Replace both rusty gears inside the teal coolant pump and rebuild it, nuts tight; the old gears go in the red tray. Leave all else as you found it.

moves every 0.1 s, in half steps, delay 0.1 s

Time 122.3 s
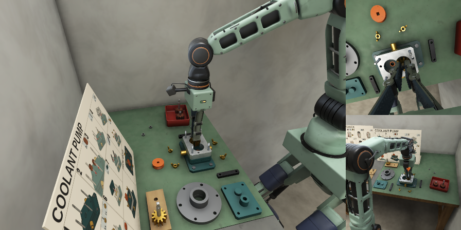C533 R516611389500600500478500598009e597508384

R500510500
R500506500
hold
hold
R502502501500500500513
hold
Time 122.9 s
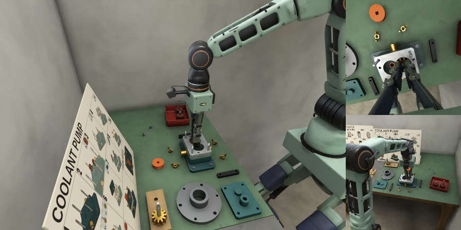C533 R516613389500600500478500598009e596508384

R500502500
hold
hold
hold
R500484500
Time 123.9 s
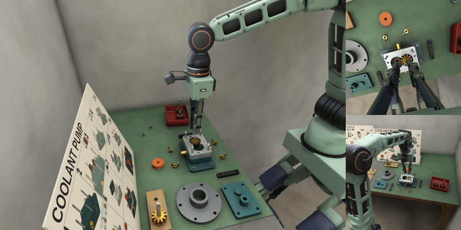C533 R514598385499600500479500598022e600507384

R456480399
R454502392
R453516389
R455522395e449542448
R455524395e449546446
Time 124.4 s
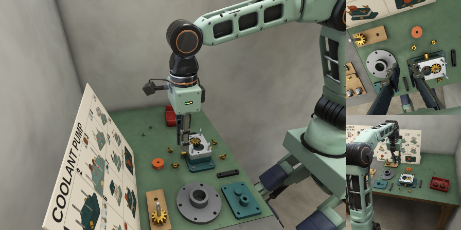C533 R502596357500600500478500598022e589513375

R455524395
R454522396
R455522401
R463520414
R472516437
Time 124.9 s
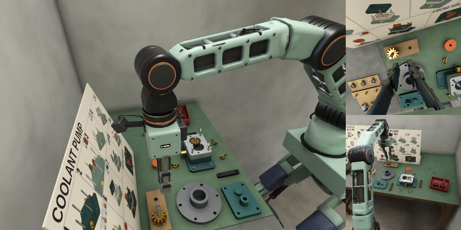C533 R490602329500600501478499598022e574529360

R486506467
R495500490
hold
hold
hold
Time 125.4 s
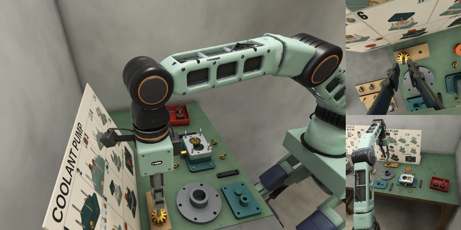C533 R487603323500600500478500598022e569537356

R500500500
R500508500
R499518502
R499532502
R500540500
R500540500
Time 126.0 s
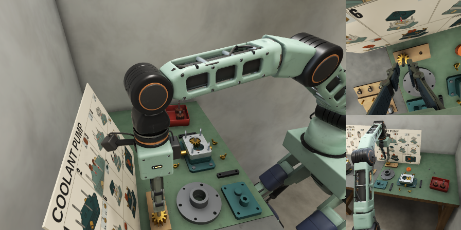C533 R487607324500600500478500598022e569537356

R500532500
R500520500
hold
hold
R500500500500500500478
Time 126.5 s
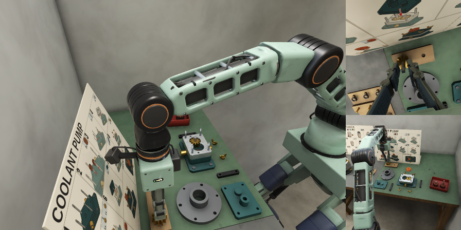C533 R487614323500600500478500598022e569537355

hold
hold
hold
hold
hold
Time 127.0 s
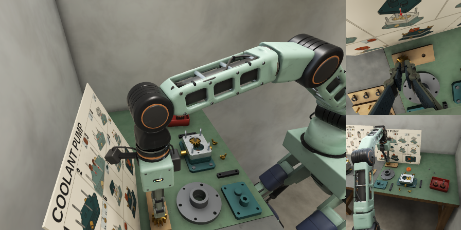C533 R487614323500600500478500598009e569537355

hold
hold
R499484502
R499462502
R506428513
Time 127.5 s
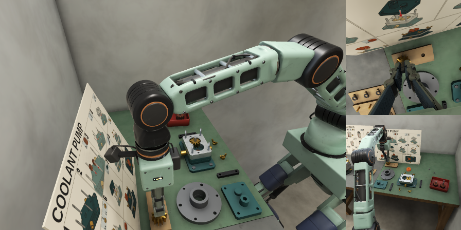C533 R487612323500600500478500598009e569537355

R514404526500502500500
R529404555
R543424581500504500500
R553448600
R558466610501502498500
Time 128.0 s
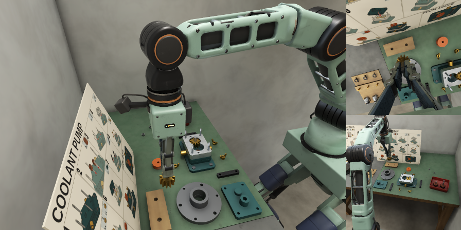C533 R494591338499600500481500598009e577525363

R560482611501502498500
R561490615
R561498615503504499500
R556510609
R548538592501502498500
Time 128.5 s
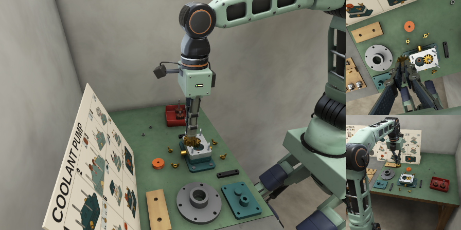C533 R511588369499600500483500599009e597509378

R538560571501502498500
R520560539
R506544513
R500522500
R501506498
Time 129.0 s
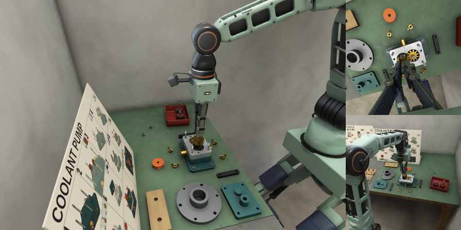C533 R518601381500600500484500599009e602506383

hold
hold
R500506500500502500500
R500514500
R501518498
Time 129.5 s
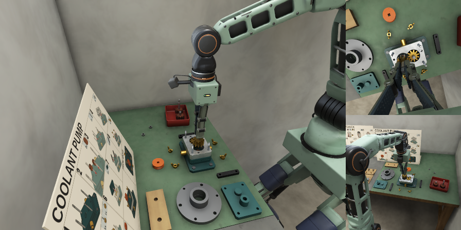C533 R518602381500600500484500599009e602506383

R501514498
R500512500
R500510500
R500506500
hold
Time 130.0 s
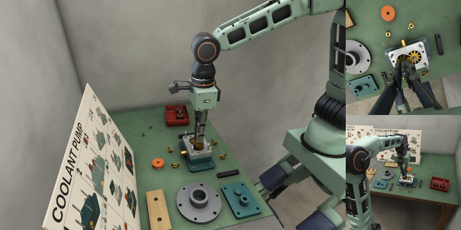C533 R518606381500600500485500599009e601506382

hold
R500506500
R500514500
R500516500
R500512500
R500508500
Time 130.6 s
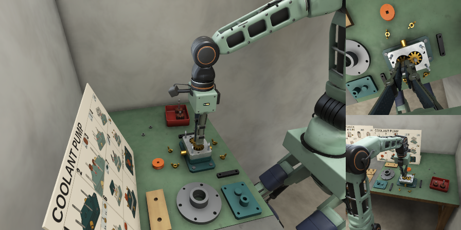C533 R518609381500600500485500599009e600507382

R500506500
hold
hold
R500502500500500500513
hold
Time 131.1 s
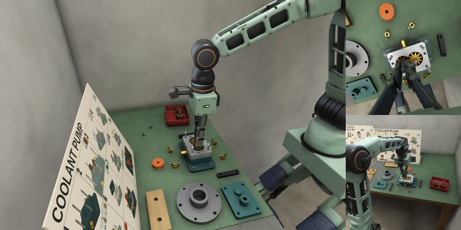C533 R518610381500600500485500599009e599507382

hold
hold
hold
hold
R500486500
R500468500500500500540
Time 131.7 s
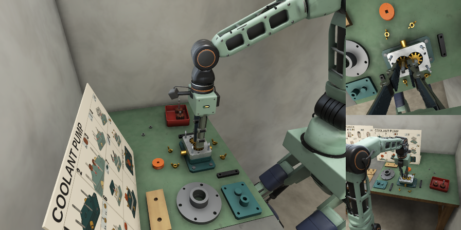C533 R518610381500600500485500599022e599507382

R503438497500500500540
R505412493500498500540
R514400479500498500540
R522408461500498500540
R538460435500496500540
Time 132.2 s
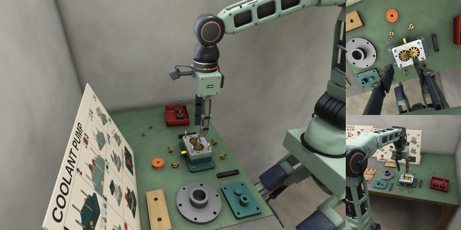C533 R519592379500600500484500599059e605505383

R548518419501496498540
R549558416501498498531
R545572421500498500500
R547576421
R546576425498498499500
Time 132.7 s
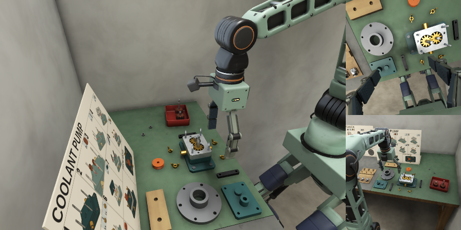C533 R530594361500600500482500598118e612503382

R543578428498496499500
R539580433
R532572448500498500500
R520556467
R509532486498498499500
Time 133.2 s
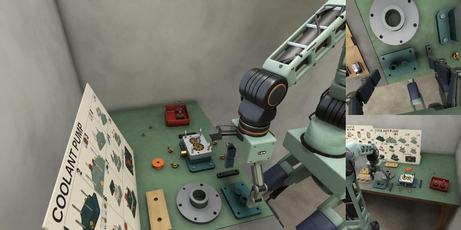C533 R542617340500600501479499598118e610504376

R503510497
hold
hold
R500512500
R500524500
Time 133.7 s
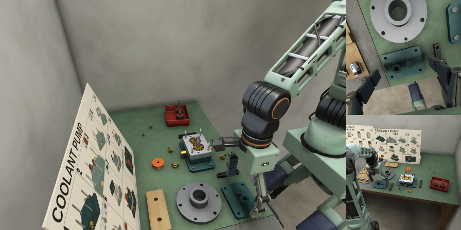C533 R543622339500600500478500598118e608505374

R500530500
R500528500e493506485
R502518501
hold
hold
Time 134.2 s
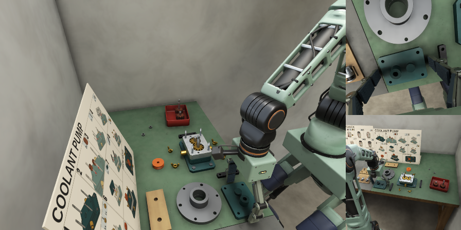C533 R543628339500600500478500598118e606506371

R500500500500500500460
R500500500500500500460
R500500500500500500460
R500500500500500500460
R500500500500500500490
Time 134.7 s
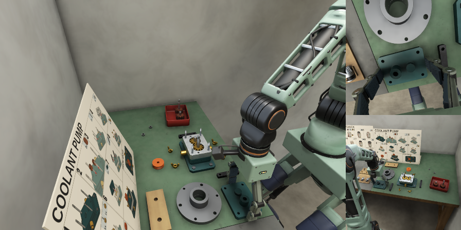C533 R543628339500600500478500598102e606506371

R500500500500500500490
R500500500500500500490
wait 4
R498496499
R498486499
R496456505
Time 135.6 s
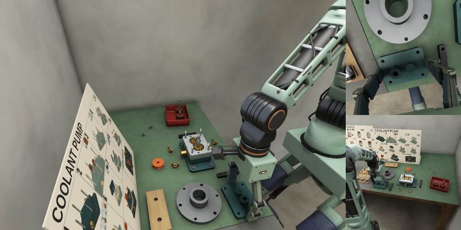C533 R543628339500600500478500598101e606506372

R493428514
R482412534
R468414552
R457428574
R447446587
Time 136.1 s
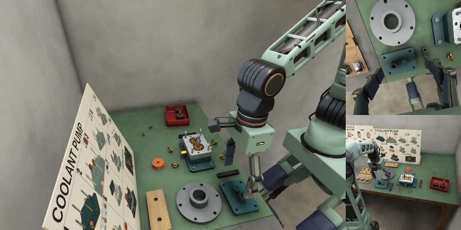C533 R540612344500600500478500598102e612503378

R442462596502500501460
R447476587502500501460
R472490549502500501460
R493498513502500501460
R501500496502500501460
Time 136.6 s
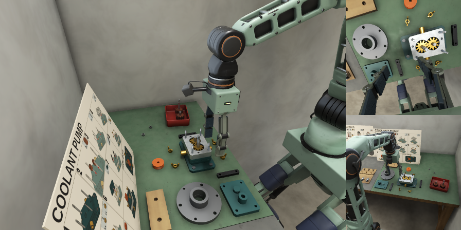C533 R527600367500600499478501598069e609504382

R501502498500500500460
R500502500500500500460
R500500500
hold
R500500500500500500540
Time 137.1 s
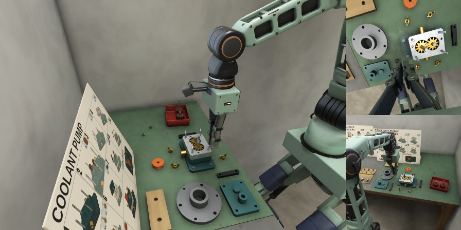C533 R527600367500600500478500598000e609504382

R506480494500500500540
R515452482500500500540
R527428465500500500540
R538420454500500500540
R537436451500500500540
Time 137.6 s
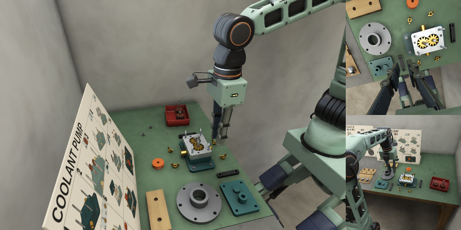C533 R530591363500600500478500598029e614502383

R531468456500500500540
R527514448501500498540
R534552436499502497540
R531584437498500499532
R523602455500500500500
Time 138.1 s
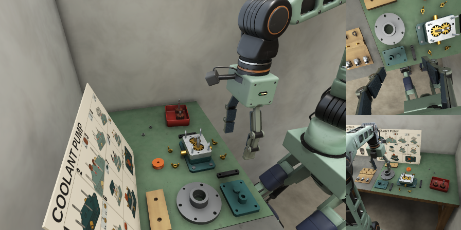C533 R539587348500600500479500598101e618502383

R514608473
R508612484
R505596491
R501576496
R500546500
